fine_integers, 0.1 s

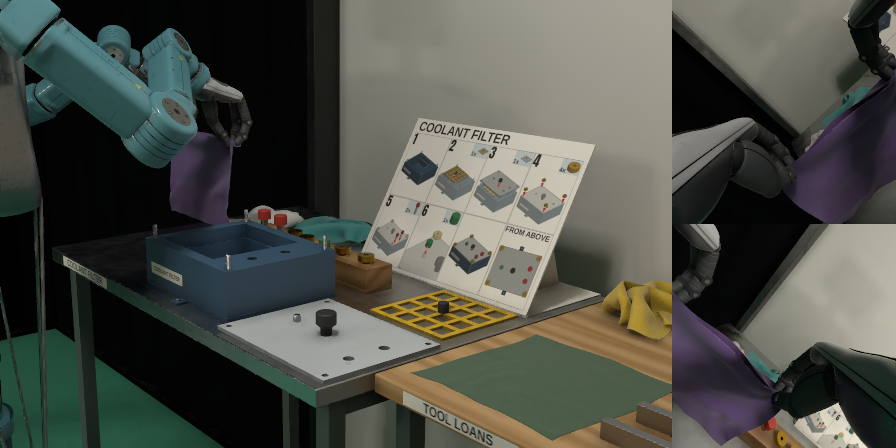R 524 -91 224, 17 0 -99, 99 0 17, 0, tips 15 42 123, 20 56 125, 5 56 125. L 525 103 224, 17 0 -99, -99 1 -17, 1, tips 16 -42 122, 21 -57 124, 4 -58 124. Base. Camera -447 -1663 511, 60 76 -24, 79 -62 0
52406,-9106,22397,21356,21258,1779,0,1516,4173,12307,2039,5564,12503,459,5569,12468,52530,10261,22405,-21251,21414,-1857,102,1596,-4161,12189,2125,-5725,12373,423,-5802,12373,0,0,0

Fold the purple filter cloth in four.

52623,-9082,22680,21326,21230,1887,0,1627,5230,11873,1990,4580,12115,481,5262,12338,52771,10231,22651,-21231,21414,-1935,0,1679,-4928,11896,2082,-5163,12174,431,-5589,12283,0,-7,0
